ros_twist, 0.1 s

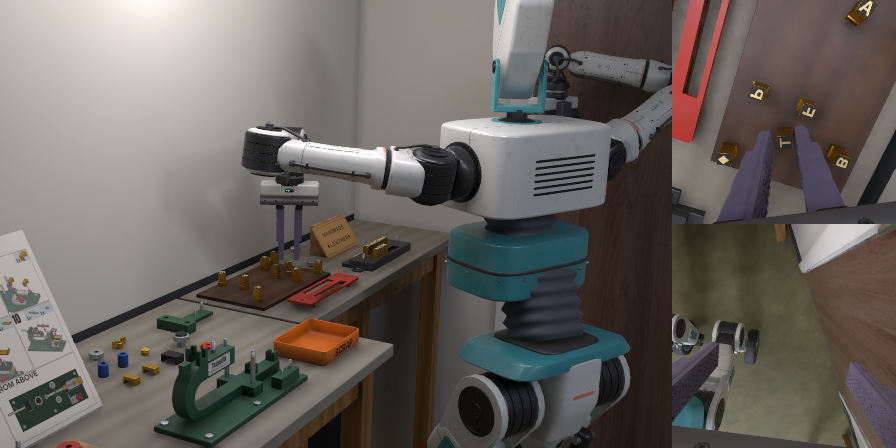R 280 -340 240, 0 0 -100, 0 -100 0, 128. L 464 289 59, 0 0 -100, 56 83 0, 23. Base. Camera -1238 1365 632, 79 -56 -24, -57 -82 2

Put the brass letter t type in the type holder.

right_twist: {linear: {x: 0.000, y: 0.000, z: 0.000}, angular: {x: 0.00, y: 0.00, z: 0.00}}
right_gripper: {position: 0.128}
left_twist: {linear: {x: -0.008, y: 0.007, z: -0.062}, angular: {x: 0.00, y: 0.00, z: 0.00}}
left_gripper: {position: 0.023}
cmd_vel: {linear: {x: 0.000, y: 0.000}, angular: {z: 0.00}}
